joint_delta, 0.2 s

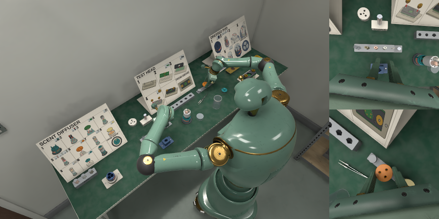R joints 96 51 -95 90 -108 74 -33, 585 -249 900, 21 27 -94, 77 -64 -1, 45. L joints 124 66 -108 128 -122 87 26, 465 263 1004, 34 -7 -94, -21 -98 0, 24. Torso joints 276. Base. Camera -145 656 2090, 50 -35 -79, -63 -78 -6

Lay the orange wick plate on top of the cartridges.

R536489505559480537564491 B500500500
